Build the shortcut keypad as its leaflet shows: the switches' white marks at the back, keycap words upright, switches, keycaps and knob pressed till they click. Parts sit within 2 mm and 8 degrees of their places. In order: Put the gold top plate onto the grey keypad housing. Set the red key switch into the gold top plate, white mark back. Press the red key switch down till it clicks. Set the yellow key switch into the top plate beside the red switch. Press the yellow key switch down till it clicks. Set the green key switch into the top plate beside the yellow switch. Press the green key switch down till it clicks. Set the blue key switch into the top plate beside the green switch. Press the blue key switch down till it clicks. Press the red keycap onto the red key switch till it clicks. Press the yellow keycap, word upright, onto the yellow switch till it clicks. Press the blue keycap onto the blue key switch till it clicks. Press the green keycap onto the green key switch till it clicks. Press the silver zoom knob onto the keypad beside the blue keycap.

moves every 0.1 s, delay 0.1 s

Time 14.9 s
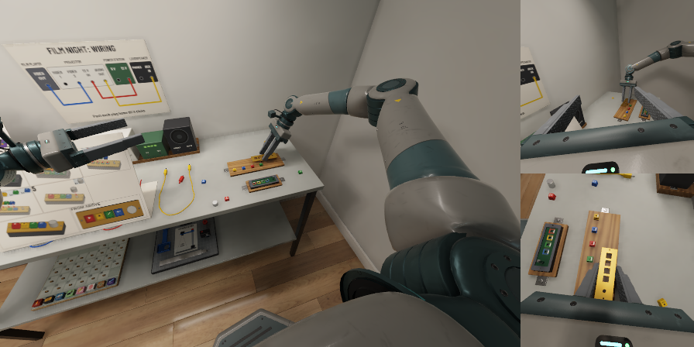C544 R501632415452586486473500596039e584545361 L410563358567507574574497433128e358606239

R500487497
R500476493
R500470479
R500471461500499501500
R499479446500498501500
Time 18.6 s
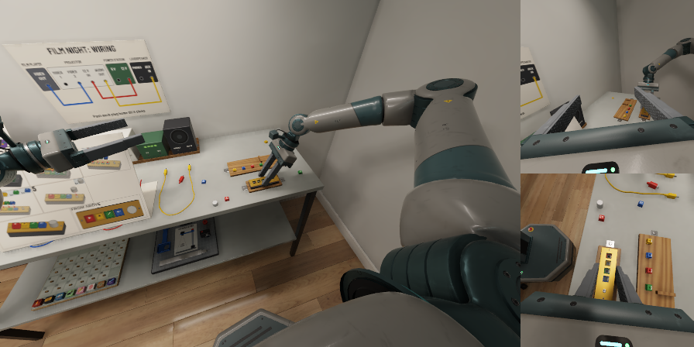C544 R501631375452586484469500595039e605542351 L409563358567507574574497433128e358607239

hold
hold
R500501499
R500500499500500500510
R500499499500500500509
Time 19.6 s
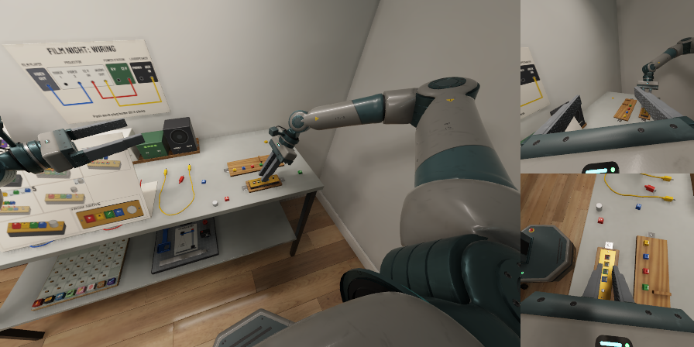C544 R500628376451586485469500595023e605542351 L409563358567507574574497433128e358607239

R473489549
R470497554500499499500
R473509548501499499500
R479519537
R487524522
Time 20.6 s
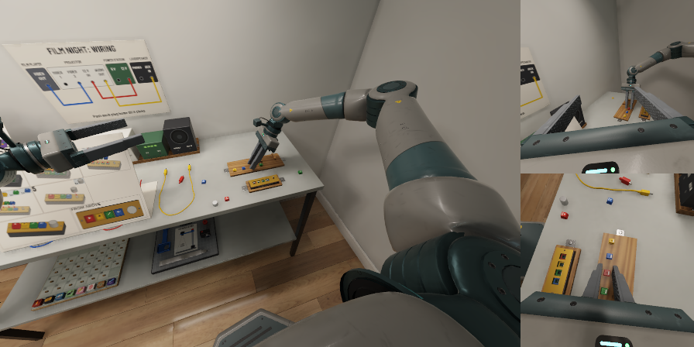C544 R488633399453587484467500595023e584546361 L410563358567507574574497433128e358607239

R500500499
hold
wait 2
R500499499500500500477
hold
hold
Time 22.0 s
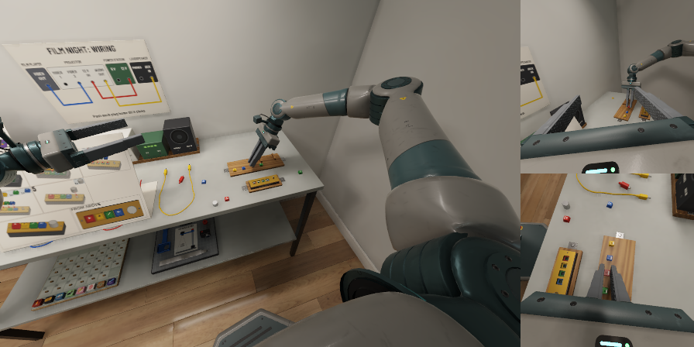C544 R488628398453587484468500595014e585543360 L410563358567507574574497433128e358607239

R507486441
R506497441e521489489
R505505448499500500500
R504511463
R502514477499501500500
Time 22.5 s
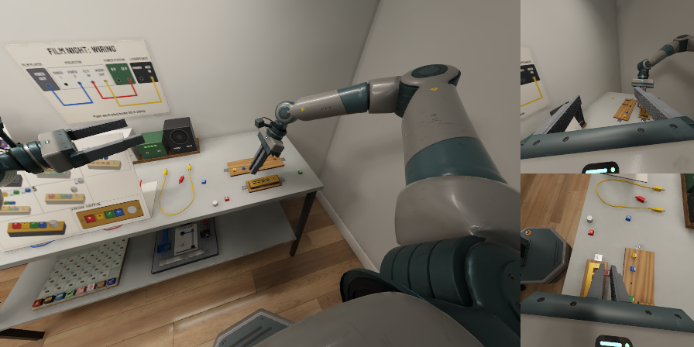C544 R490623378453587485469499595014e596536355 L409563358567507574574497433128e358607239

R502513489
R501509495
R501505498
R500502498
hold
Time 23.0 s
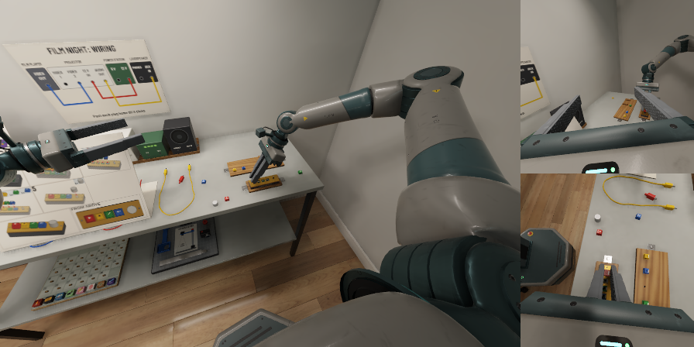C544 R491628372453587485470500595014e597537355 L409563358567507574574497433128e358607239

hold
hold
R500501499
R500504499
R500505499
R500506499
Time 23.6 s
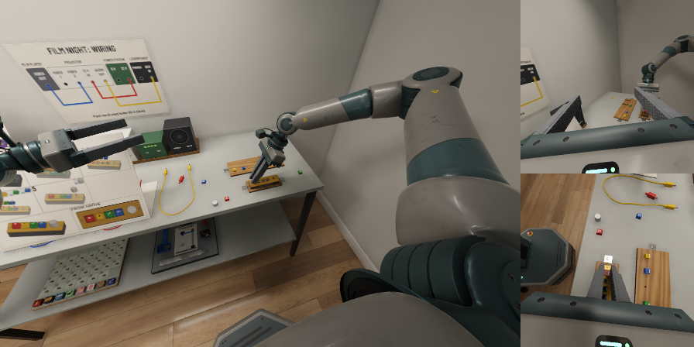C544 R491629372453587485470500595014e597538355 L409563358567507574574497433128e358607239

R500506499
R500506499
R500505499
hold
hold
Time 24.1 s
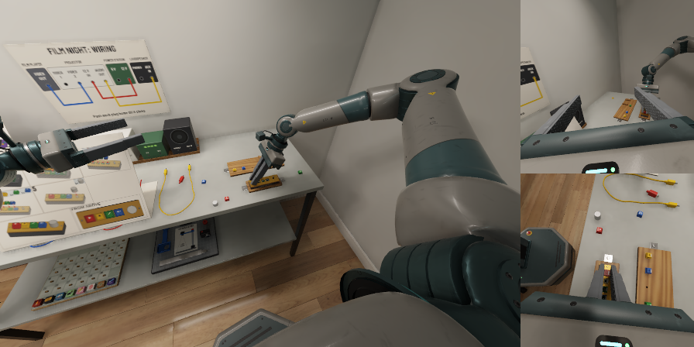C544 R491631372453587485470500595014e597539355 L409563358567507574574497433128e358607239

hold
R500501499
R500500499500500500510
R500499499500500500507
R500498499
R500492498
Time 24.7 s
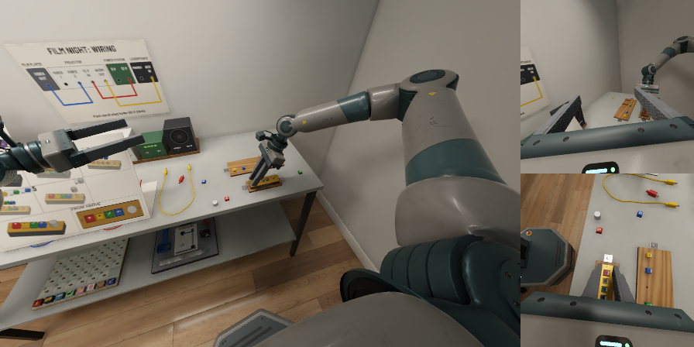C544 R491631372453587485470500595022e597539355 L409563358567507574574497433128e358607239

R499485498
R499485498
hold
hold
hold
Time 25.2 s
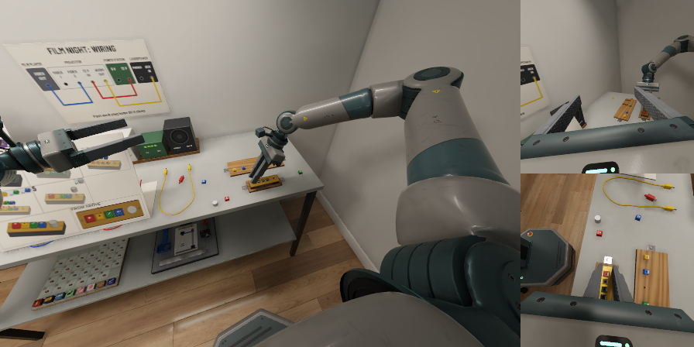C544 R491627372453587485470500595021e597537355 L409563358567507574574497433128e358606239

R500499500500500500479
hold
R500499499
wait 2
R500502499
R500506499
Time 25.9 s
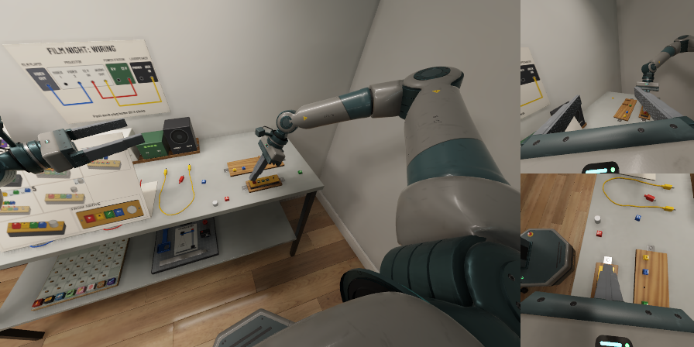C544 R490627372453587485470500595000e597537355 L409563358567507574574497433128e358607239

R500508499
R500509499
R501509499
R501510499
R501510499
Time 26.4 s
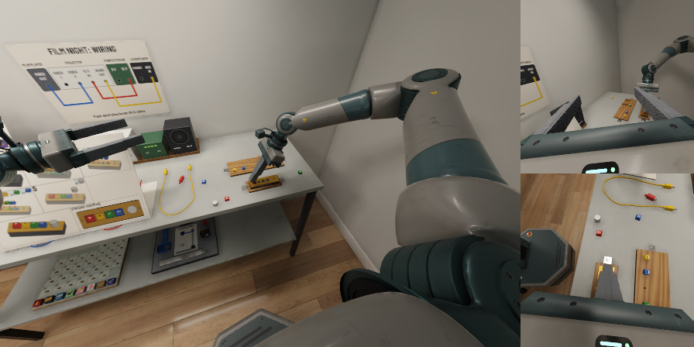C544 R490628372452587485470499595000e597539355 L409563358567507574574497433128e358607239

Re493499503
hold
hold
hold
hold
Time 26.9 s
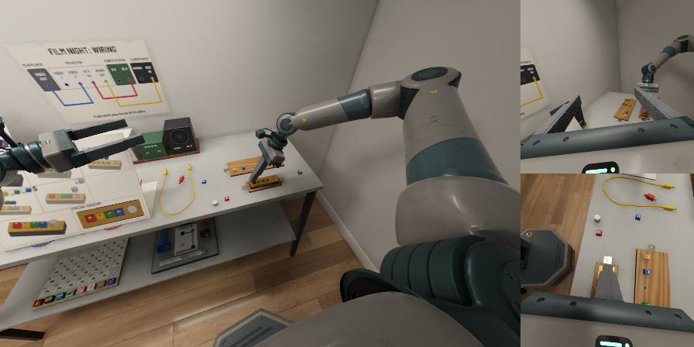C544 R490628373452586485470499595000e596538356 L409563359567507574574497433128e358607240

R501503499
R500496500500500499523
R494490505
R485483512
R473481523
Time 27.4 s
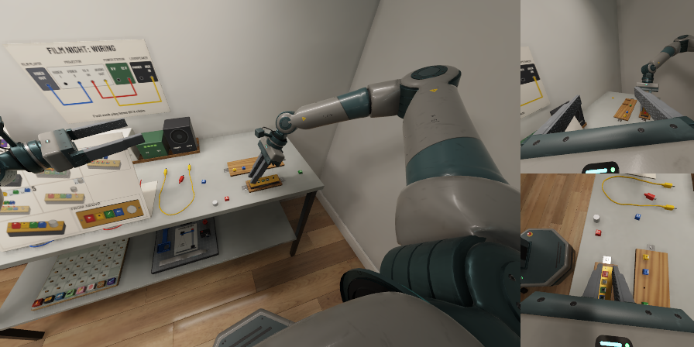C544 R490627373453587485470500595023e596537355 L409563359567507574574497433128e358606239

R463486533
R456495541500501500500
R454502543
R459511538
R468520529e456518513
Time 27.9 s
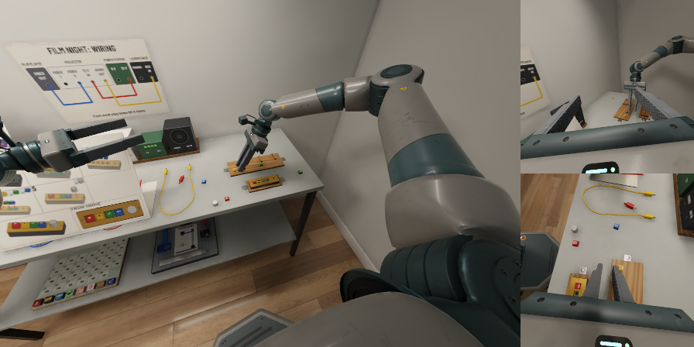C544 R474624387453587485470501595023e581538361 L409563358567507574574497433128e358606239

R481524518501501501500
R490523509
R497516503
R500509500
hold
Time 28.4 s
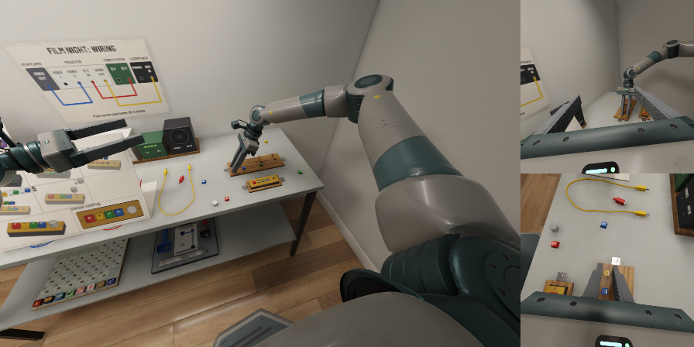C544 R468633393452587485471500596023e570544364 L410563358567507574574497433128e358606239

hold
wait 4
R501500500
hold
hold
hold
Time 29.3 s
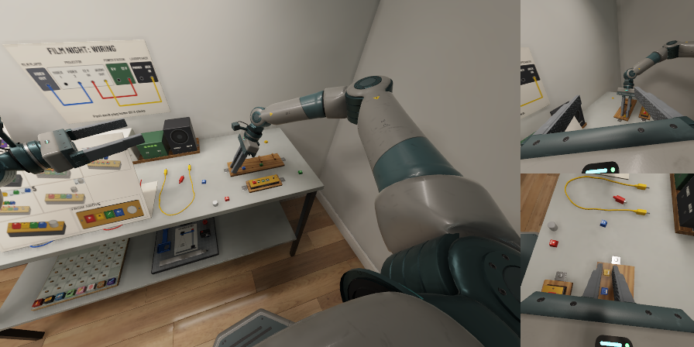C544 R468634393452587486471500596023e570545364 L410563358567507574574497433128e358607239

hold
R501499499500500500477
hold
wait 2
R501491498
R502478497
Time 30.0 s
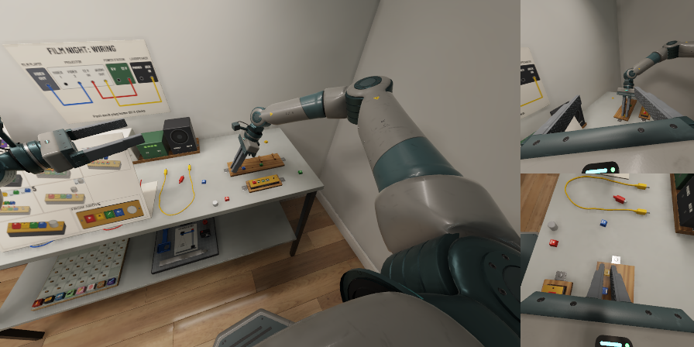C544 R468634393452587485471500596014e570545364 L410563358567507574574497433128e358607239

R512468490
R527467479
R543473468500499500500
R553483461e555486481
R556494459
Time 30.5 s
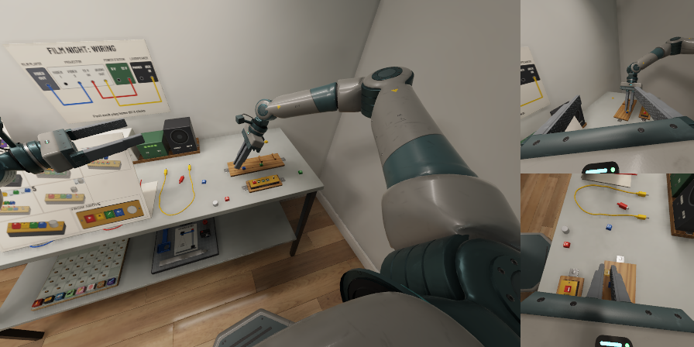C544 R475624388452587486471499596014e580538361 L410563358567507574574497433128e358607239

R553502460
R543509466499499499500
R530515476
R516515486
R507512493499499500500
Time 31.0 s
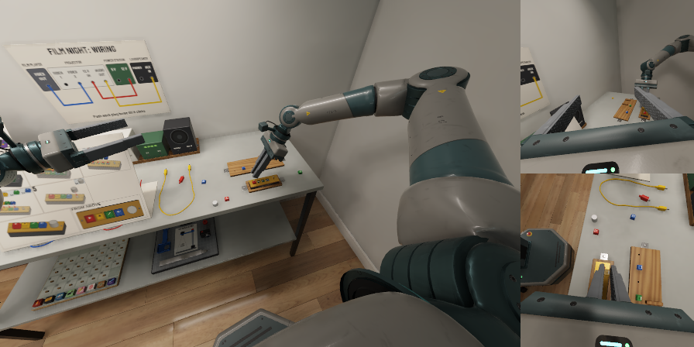C544 R493625375452587486470499595014e600537353 L409563358567507574574497433128e358607239

R503508497
hold
hold
hold
hold
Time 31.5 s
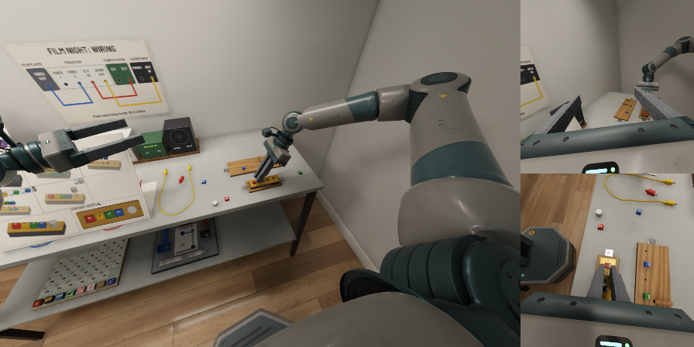C544 R496628373452586484469500595014e601540353 L409563358567507574574497433128e358607239

hold
hold
R499499499
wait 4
R500501499
R501504499
R501505499
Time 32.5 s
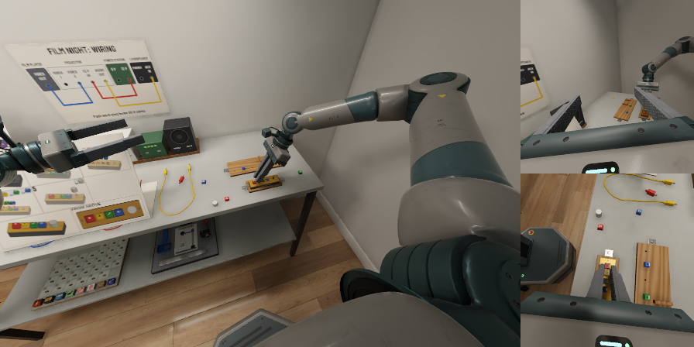C544 R495629373452586484469500595014e601540353 L409563358567507574574497433128e358607239

R501506499
R501506499
R500507499
R500505499
hold
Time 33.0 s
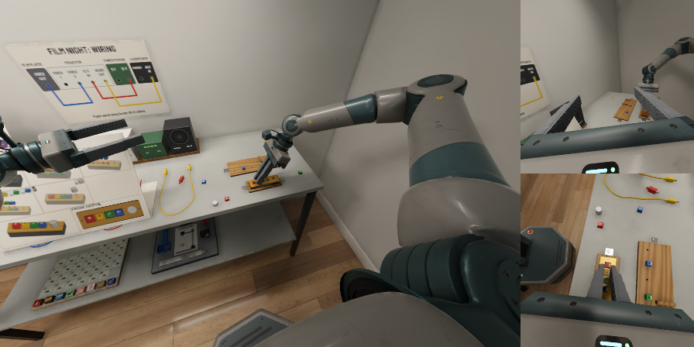C544 R495631373452586485469500595014e601541353 L409563358567507574574497433128e358607239

hold
hold
R500502499
R500500499500500499510
R500499499500500499507
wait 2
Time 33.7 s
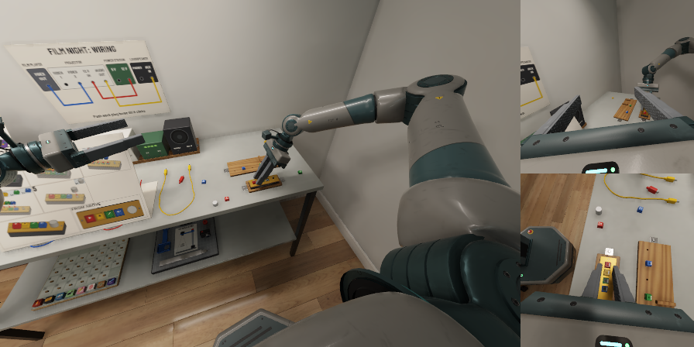C544 R495631374452586484470500595021e601541353 L409563359567507574574497433128e358607239

R500498498e497496501
R499492498
R498486498
R498485498
hold
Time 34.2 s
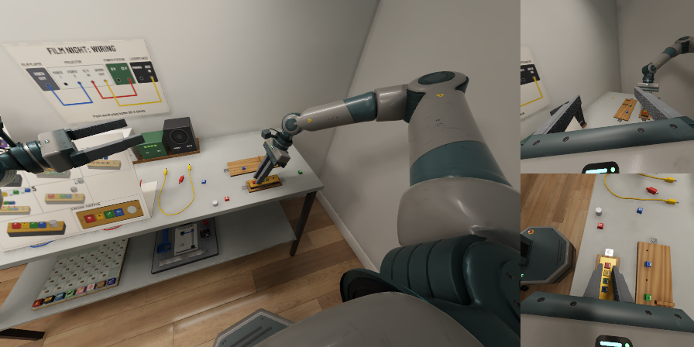C544 R495629373453587484470500595021e601539353 L409563358567507574574497433128e358606239

hold
hold
R500499499500500500479
hold
hold
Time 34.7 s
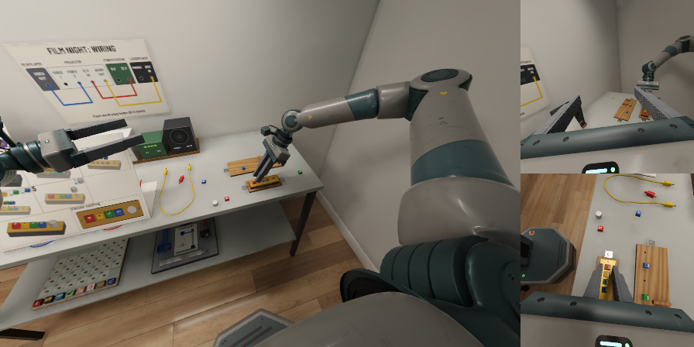C544 R495627373453587484470500595016e601538353 L409563358567507574574497433128e358606239

hold
hold
R500502499
R500506499
R500508499
R500509499
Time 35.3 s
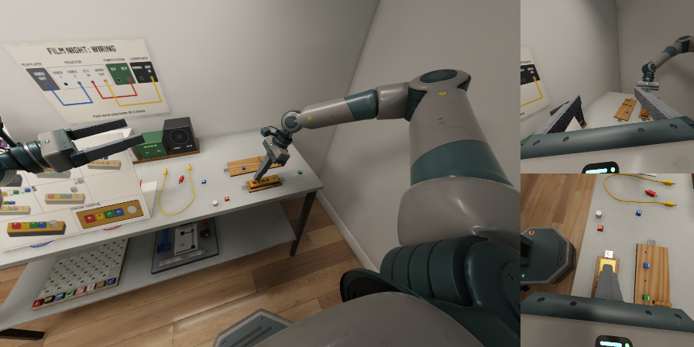C544 R495628373453587484470500595000e601538353 L409563358567507574574497433128e358607239

R501509499
R501510499
R501510500
hold
hold
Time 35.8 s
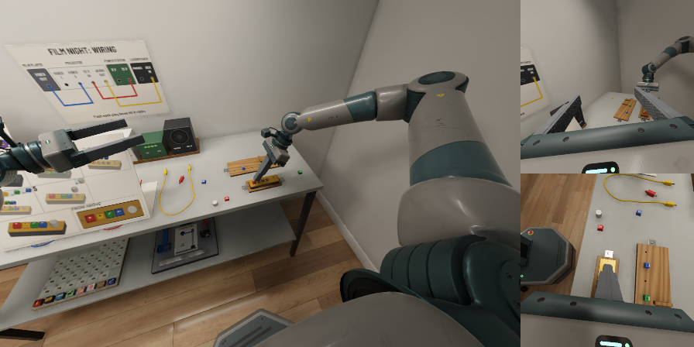C544 R495629374452586485469500595000e600539354 L409563359567507574574497433128e358607240

R501503499
R501497501500500499523
R501490508501500498500
R501484517502500497500
R503481533502500496500e484489506
R504487546502500494500
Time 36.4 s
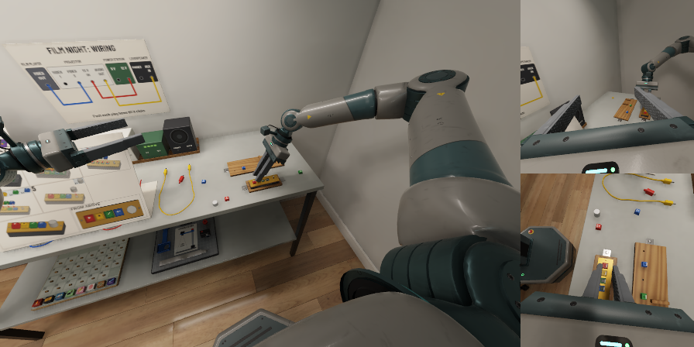C544 R495627375453587485469500595023e600538353 L409563358567507574574497433128e358606239

R505495557502500493500
R505503559503499493500
R504513551503499493500
R504521539503500494500
R502524523
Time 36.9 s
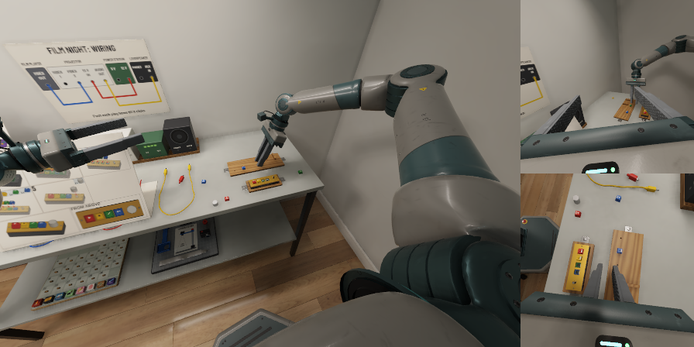C544 R497625396461591487469500595023e589537358 L409563358567507574574497433128e358606239

R502522511
R501516503501500499500
hold
hold
R500501499
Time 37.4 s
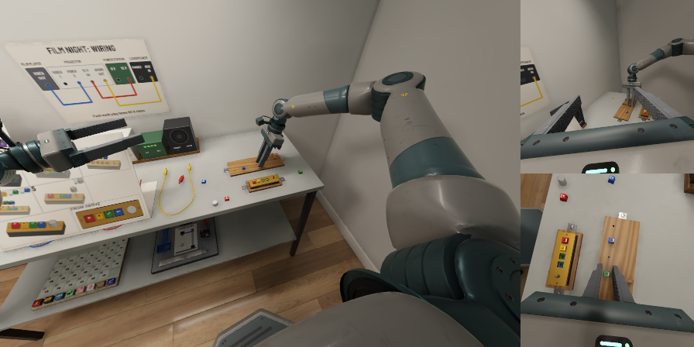C544 R497633402464593488469500595023e584541360 L410563358567507574574497433128e358606239

hold
hold
hold
R500499499500500500477
hold
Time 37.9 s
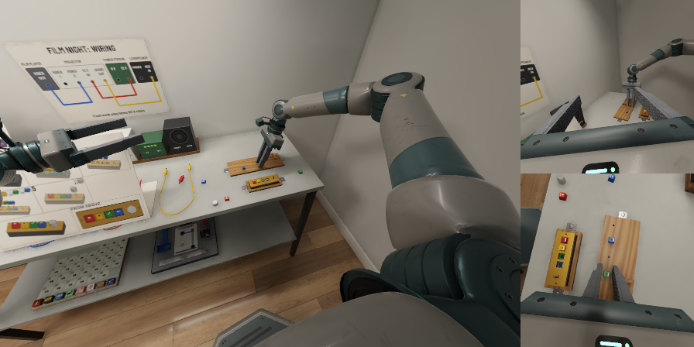C544 R497634402465593488469500595021e584542360 L410563358567507574574497433128e358606239

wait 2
R500497499
R500487498e499492499
R501476495e501486498
R502468481
R503468465
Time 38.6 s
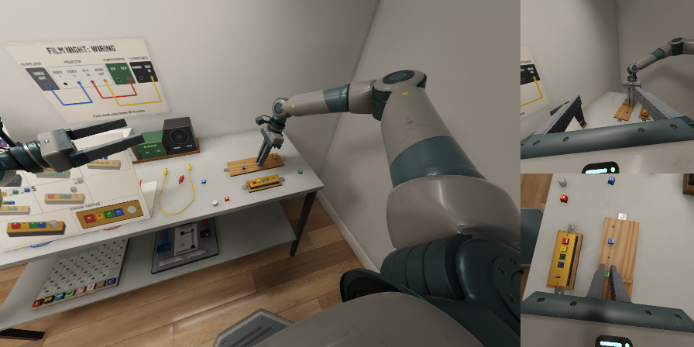C544 R497631402464593488469500595014e585540360 L410563358567507574574497433128e358606239

R504477449
R504487441e529495487
R504497441499500500500e526502489
R504505448
R503511462
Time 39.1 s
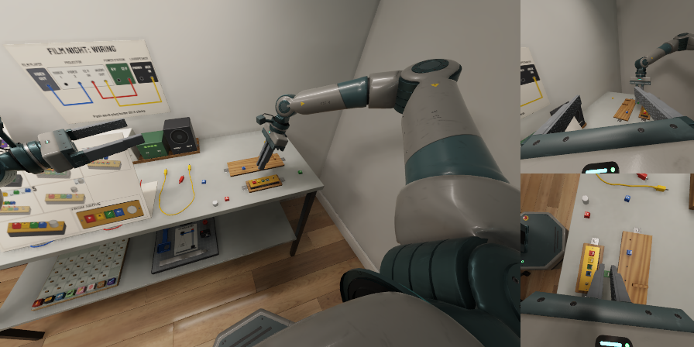C544 R498623384465593489469499595014e595534355 L409563358567507574574497433128e358607239

R502514477
R501513488
R500509495
R500505497
hold
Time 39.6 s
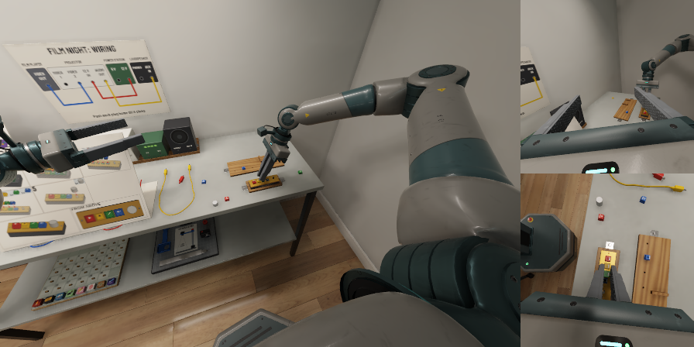C544 R499628375464593488469500595014e598536354 L409563358567507574574497433128e358607239

hold
hold
R500502499
R500504499
R500505499
R500506499
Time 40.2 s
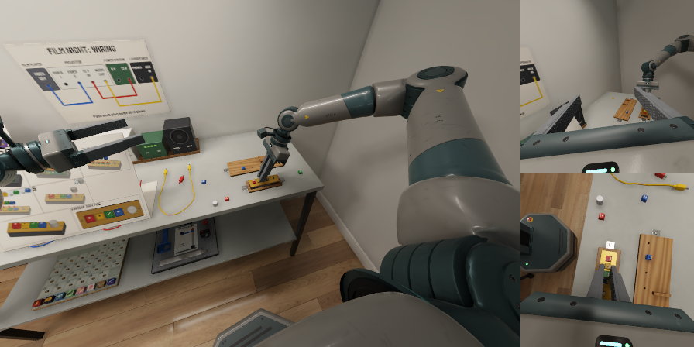C544 R499629374464593488469500595014e598537354 L409563358567507574574497433128e358607239

R500506499
R500507499
hold
R500504499
hold
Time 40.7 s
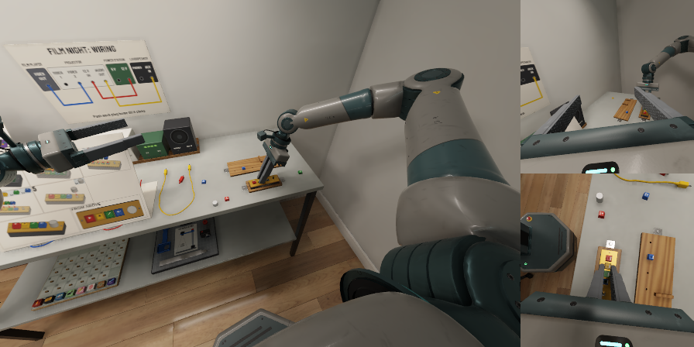C544 R499631375464593488469500595014e598538355 L409563358567507574574497433128e358607239

hold
R501501499
R501500499500500500510
R501499499500500500507
R500498499
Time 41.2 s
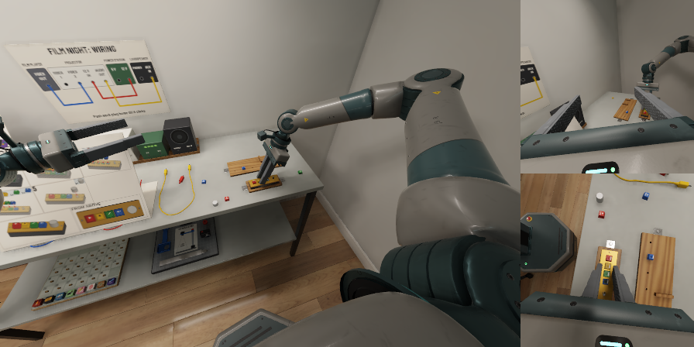C544 R499631375464593488469500595024e598538355 L409563359567507574574497433128e358607239

R500492499
R500486499
R500485499
hold
hold
